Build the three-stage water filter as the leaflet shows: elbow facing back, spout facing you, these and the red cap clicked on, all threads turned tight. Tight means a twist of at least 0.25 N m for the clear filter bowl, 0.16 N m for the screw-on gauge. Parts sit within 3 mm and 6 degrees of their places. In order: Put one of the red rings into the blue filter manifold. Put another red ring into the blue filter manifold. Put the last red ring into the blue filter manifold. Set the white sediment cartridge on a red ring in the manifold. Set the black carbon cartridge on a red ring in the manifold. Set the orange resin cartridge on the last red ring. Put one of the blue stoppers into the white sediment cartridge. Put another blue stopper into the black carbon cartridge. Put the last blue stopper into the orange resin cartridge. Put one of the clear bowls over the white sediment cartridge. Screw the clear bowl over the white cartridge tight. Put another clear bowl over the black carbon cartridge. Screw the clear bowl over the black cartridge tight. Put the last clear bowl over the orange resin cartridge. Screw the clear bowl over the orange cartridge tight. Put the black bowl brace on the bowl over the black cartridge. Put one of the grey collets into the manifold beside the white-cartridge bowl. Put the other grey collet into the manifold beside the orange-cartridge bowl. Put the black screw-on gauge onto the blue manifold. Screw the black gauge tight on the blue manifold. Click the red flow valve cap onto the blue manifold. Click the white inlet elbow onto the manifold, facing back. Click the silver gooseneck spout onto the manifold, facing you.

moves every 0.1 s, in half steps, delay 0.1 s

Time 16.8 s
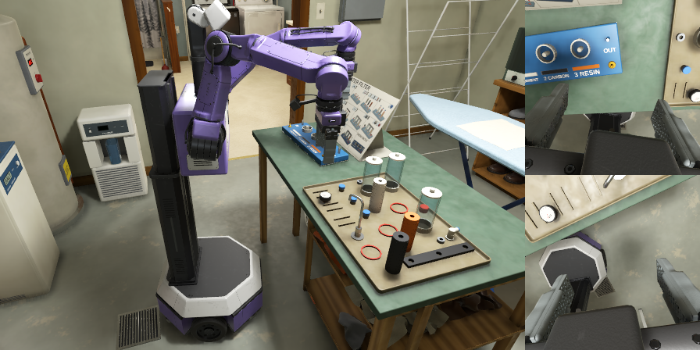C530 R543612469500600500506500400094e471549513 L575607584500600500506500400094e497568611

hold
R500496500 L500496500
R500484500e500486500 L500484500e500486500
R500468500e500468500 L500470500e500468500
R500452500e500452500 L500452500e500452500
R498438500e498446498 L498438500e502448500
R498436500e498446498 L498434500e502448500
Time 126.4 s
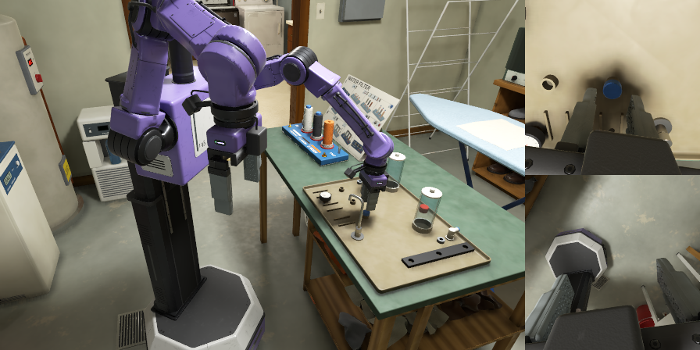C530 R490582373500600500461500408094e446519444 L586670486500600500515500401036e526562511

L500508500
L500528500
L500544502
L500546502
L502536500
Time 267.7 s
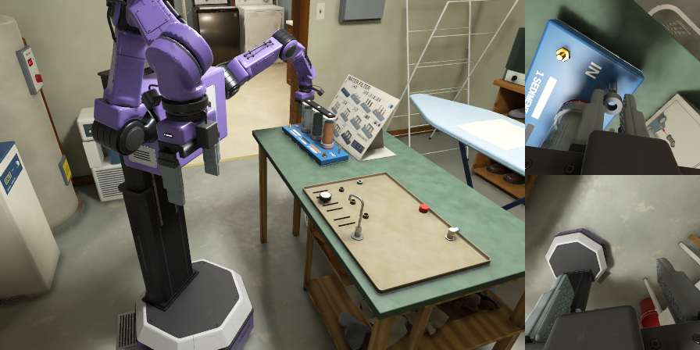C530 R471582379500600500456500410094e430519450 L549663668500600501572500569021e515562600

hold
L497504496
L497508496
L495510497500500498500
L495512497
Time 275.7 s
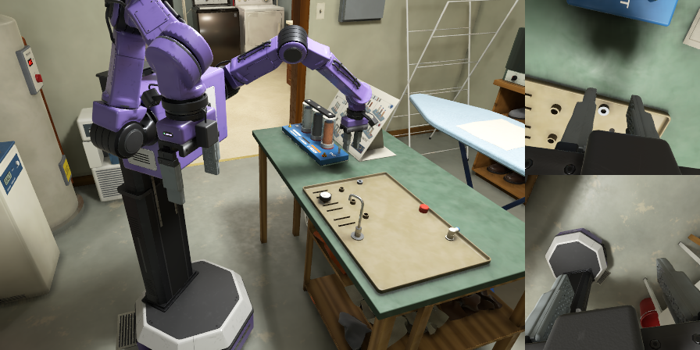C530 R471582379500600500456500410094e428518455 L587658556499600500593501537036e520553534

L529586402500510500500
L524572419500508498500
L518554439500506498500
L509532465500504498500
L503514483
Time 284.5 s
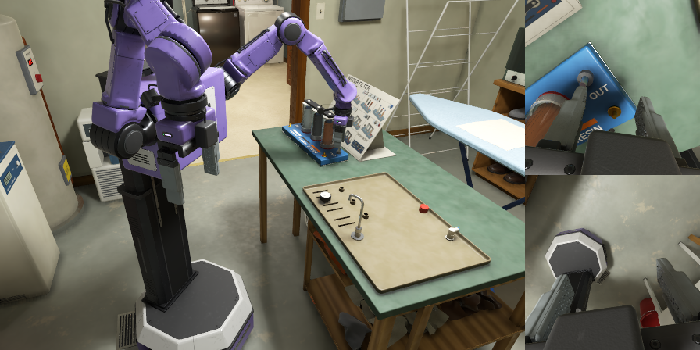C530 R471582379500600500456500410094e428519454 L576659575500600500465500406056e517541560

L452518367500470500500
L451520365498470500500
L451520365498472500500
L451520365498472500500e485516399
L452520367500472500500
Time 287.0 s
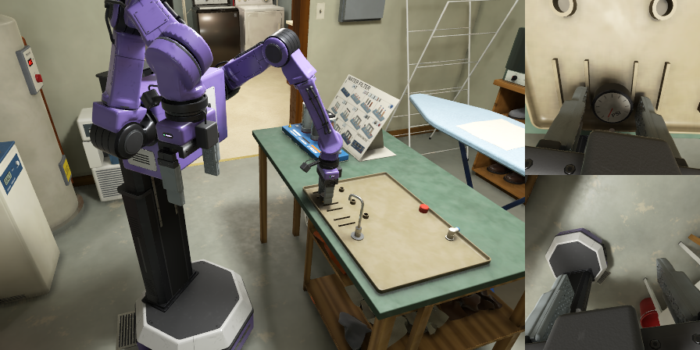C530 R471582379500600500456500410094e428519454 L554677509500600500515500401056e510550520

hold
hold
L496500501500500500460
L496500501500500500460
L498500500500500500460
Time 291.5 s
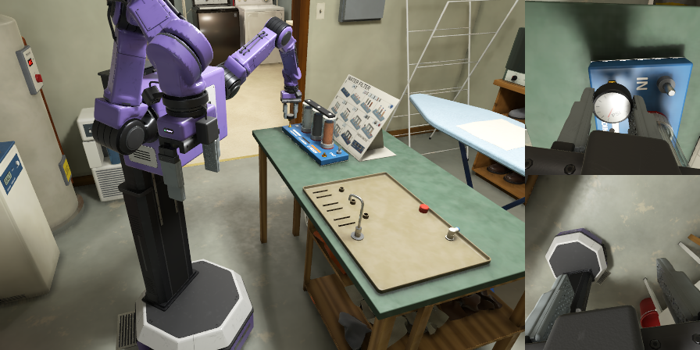C530 R471581381500600500456500410094e429519452 L531663663500600499599500515040e509551599

hold
L497494486502500500500
hold
hold
hold
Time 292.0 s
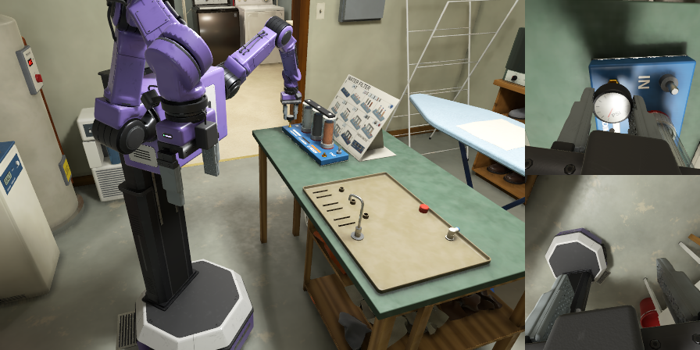C530 R471582379500600500456500410094e430519449 L531663661500600500599500515040e510550598

L498508500
L498512498498500498500
L498516498
L498518500
L496518503500500498500
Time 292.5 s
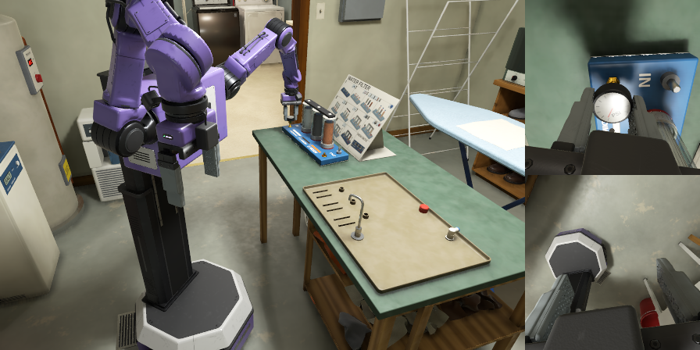C530 R471582379500600500456500410094e429519452 L532664660500600499599500515040e510553600

L496518501
L496514501
L498514500
L498516500
L498502500
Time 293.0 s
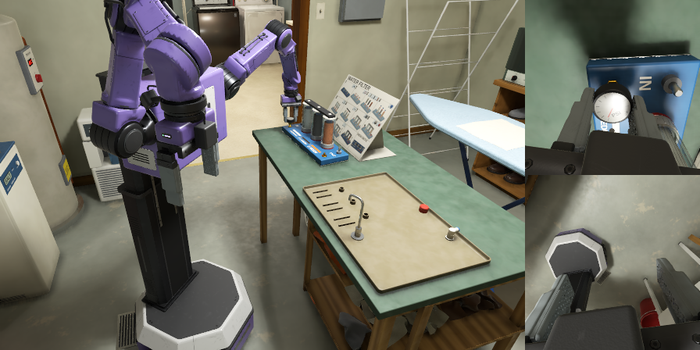C530 R471582379500600500456500410094e429518453 L532666660501600500599499515040e509554602

hold
hold
R495498507
hold
hold
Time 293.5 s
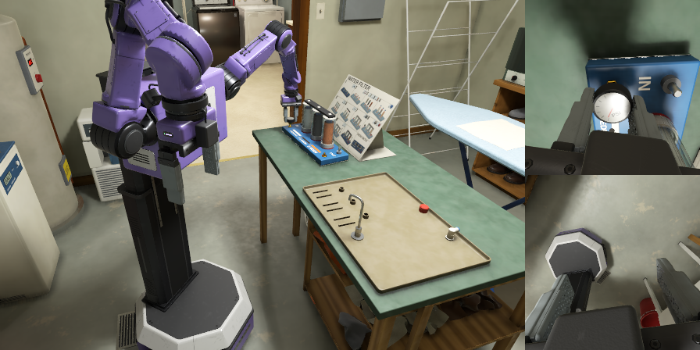C530 R471581380500600500456500410094e428518454 L532666661501600499599499515040e509555602

L496502499
L496498499
L493494497
L495496497
L495502497
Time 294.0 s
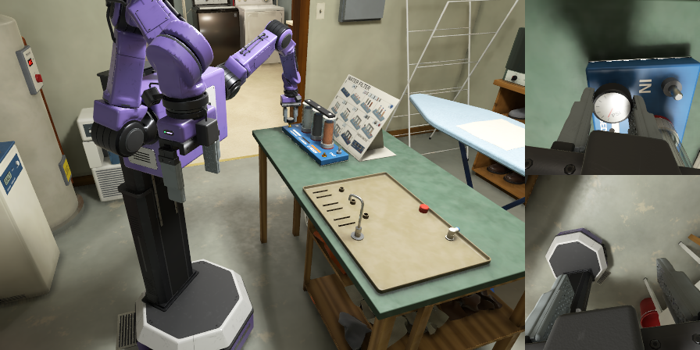C530 R471581380500600500456500410094e428519453 L531666661501600499599499515040e509554602

L495506497
L495510497
L497508496
L495506497
L495498497500500500500
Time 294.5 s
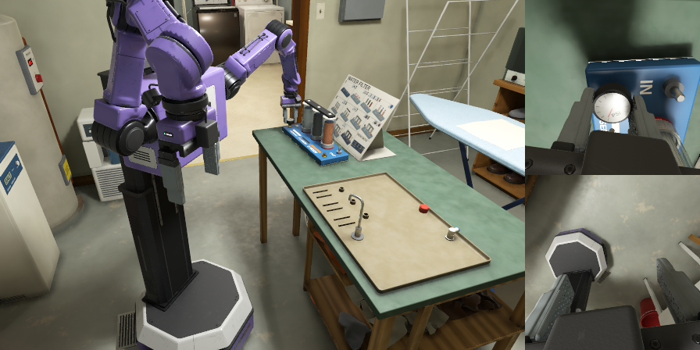C530 R471582379500600500456500410094e429519451 L532667661501600499599499515040e509554601

hold
hold
hold
hold
hold
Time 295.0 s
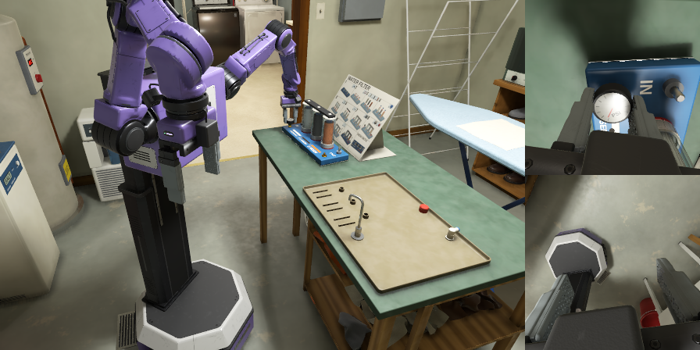C530 R471581380500600500456500410094e429519451 L532667661501600499599499515040e509554601

L494498499502546500500
L493498497502592500500
L494498499500628500500
L492498500500640502500
L492498500500644502500e487516525
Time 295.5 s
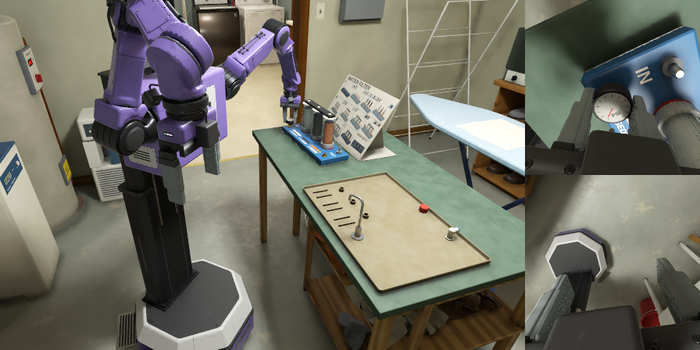C530 R471582380500600500456500410094e429519451 L531667661501600499594499466040e507553603

L492498500500644502500e495518517
L494498499500644502500e503520514
L494498501500644502500e506522511
L494498501500644502500e508522509
L494498501502644502500e508524511
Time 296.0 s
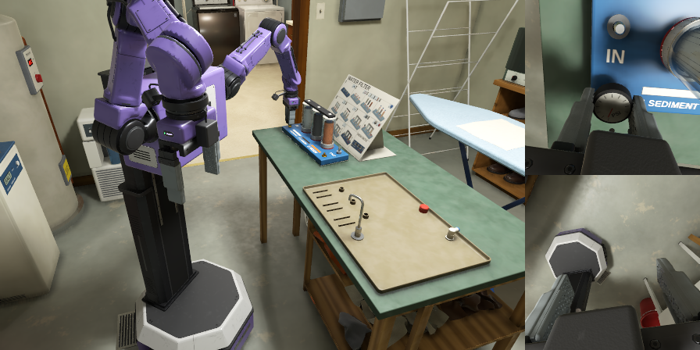C530 R471581380500600500456500410094e429519451 L531667662499600499518499402040e504552605

L496498501502644502500e506522511
L496498501502646502500e506522511
L496498501502646502500e506522511
L496498501500644500500e506522511
L498498500500644500500e504522511
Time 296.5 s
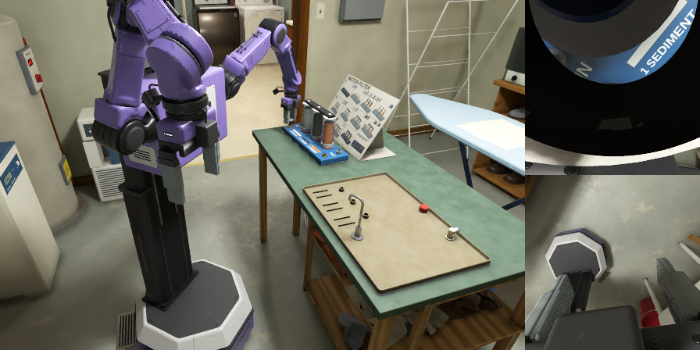C530 R471582380500600500456500410094e429519450 L531668662498600501424499435040e504552605

L498498498500644500500e503522514
L498498498502644500500
L498498498500638500500
L496498499500598500500
L496498499500554500500
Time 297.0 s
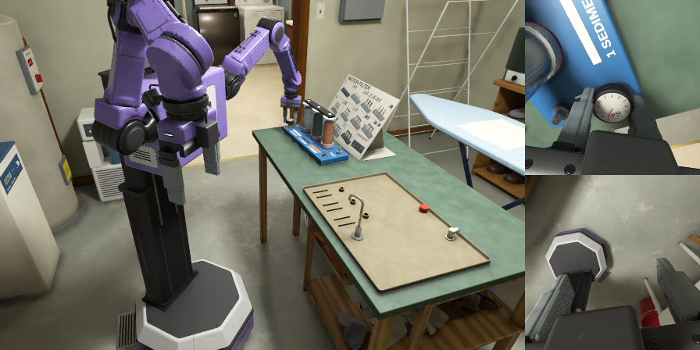C530 R471582380500600500456500410094e429519450 L532668662500600502407499536040e501551607

hold
hold
hold
hold
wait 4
R496502499 L494498499500498500511
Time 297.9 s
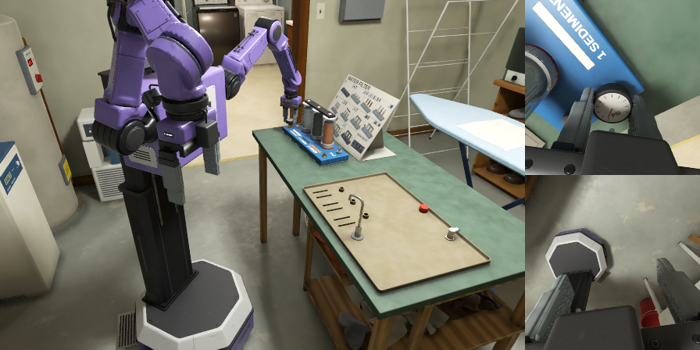C530 R471582380500600500456500410094e429519450 L532668662500600502410499544040e500551608

L494498499500488500500
L495500497500450500500
L497500495500406500500
L497500495500376500500
L496500493500362498500
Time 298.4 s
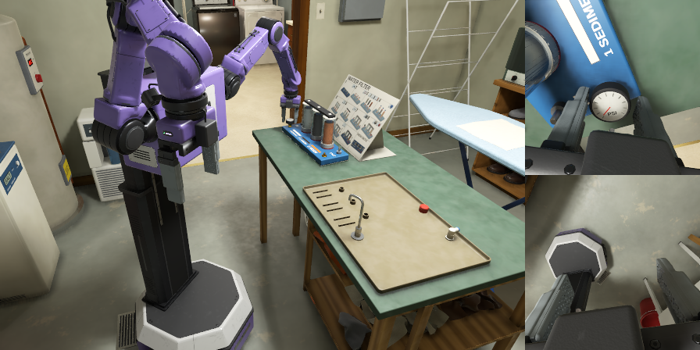C530 R471581380500600500456500410094e430519450 L531668663499600501400499503051e503551605

L496498493500360498500
L496498491499358496500
L498496492500358498500e535540493
L498498492500358498500e537544492
L499500494500358498500
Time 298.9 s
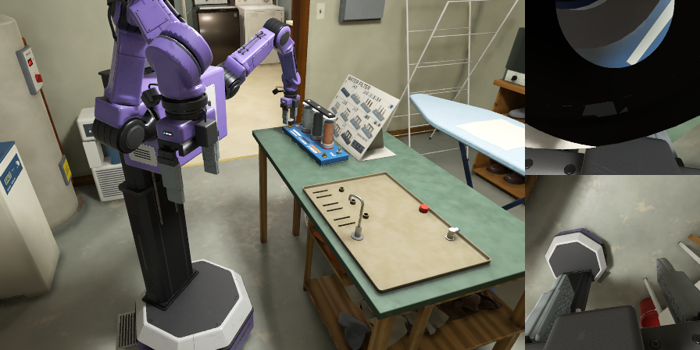C530 R471582380500600500456500410094e430519449 L531667662500600501445500416051e510553599

L499500496500360498500
L498500498500360500500
L496500499500360500500
L496502499500358500500
L498502498500358498500
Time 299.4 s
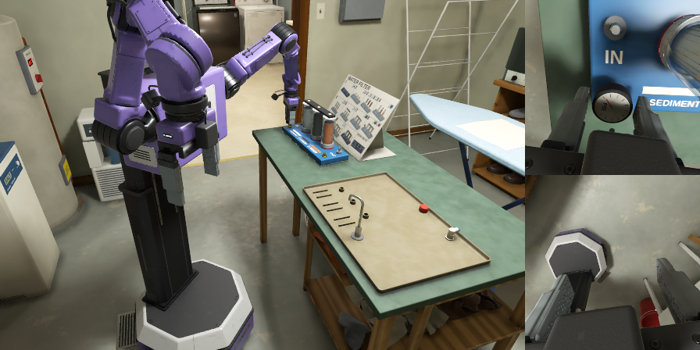C530 R471582379500600500456500410094e430519449 L531667662500600501533501406051e514556596

L498502498500358498500e522542499
L496502499500358498500
L496502501500358498500
L496502501500366498500
L498502498500404498500
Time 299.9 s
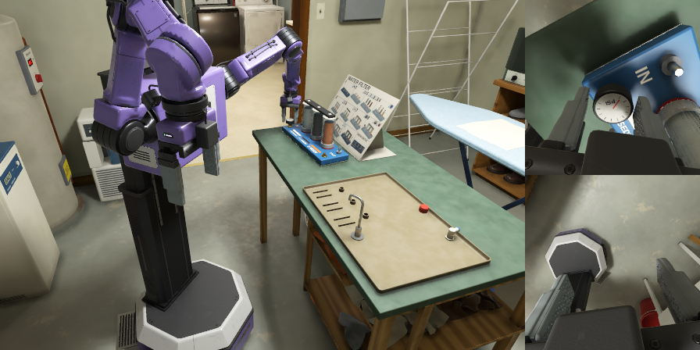C530 R471582379500600500456500410094e429518451 L531667662500600500599500489051e519560593

L496502499500448500500
hold
hold
hold
hold
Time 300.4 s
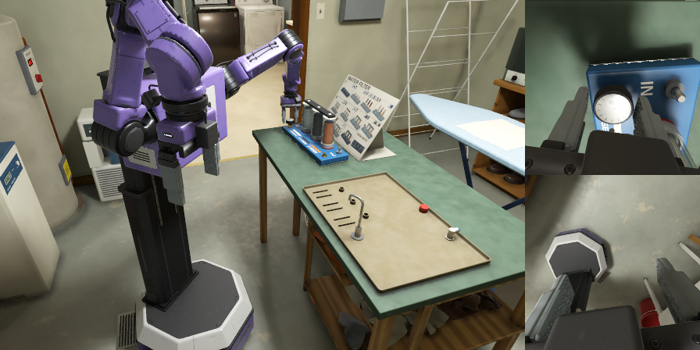C530 R471582379500600500456500410094e429518452 L531667662500600500599500512051e519562594

L498500498500502500486
L498500498500510500500
L494500499500548500500e501510504
L494500499500588500500
L494500499500618500500
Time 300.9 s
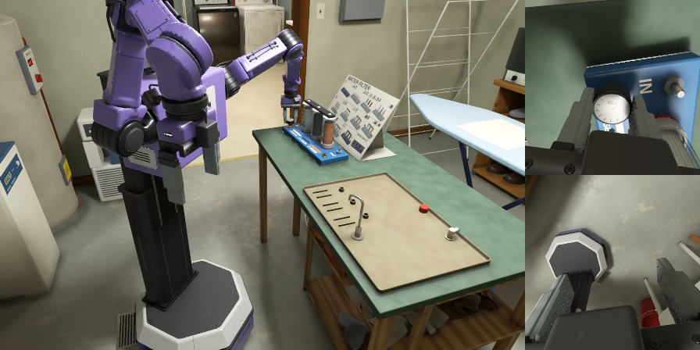C530 R471582380500600500456500410094e429518452 L531667662500600500600500498040e519562594

L494500501500630500500
L496500501500634500500
L496500501500636502500e489500517
L496500501500636502500
L496500501500636502500
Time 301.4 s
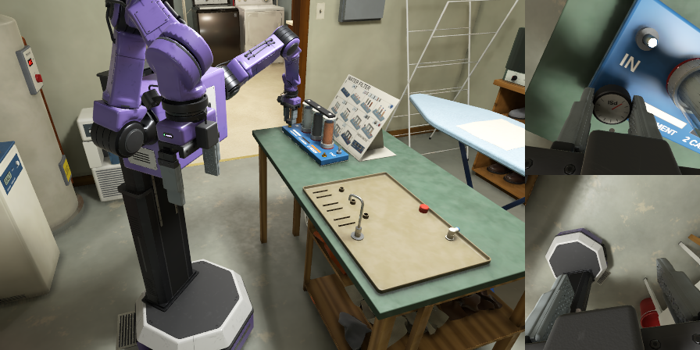C530 R471582379500600500456500410094e429519453 L531667662500600500549500413040e515559598

L496500501500636500500
L496500503500636500500
L496500503500636500500e485496515
L496500503500636500500
L498500502500636500500
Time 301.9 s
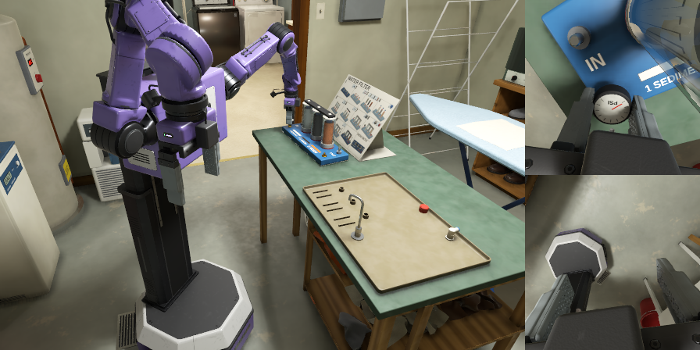C530 R471582379500600500456500410094e428518454 L531667662500600500464500407040e511557602

L498500500500636500500
L498500500500636500500
L498500500500636500500
L498500500500636500500
L498500500500628500500e482496514
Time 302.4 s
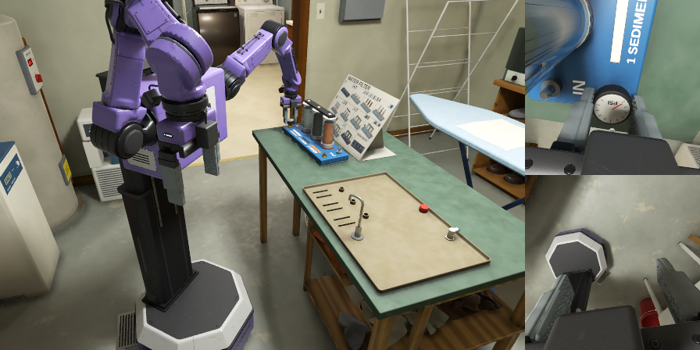C530 R471582379500600500456500410094e428518455 L531668662500600501401500488040e504554607

L498500500500592500500
hold
hold
hold
hold
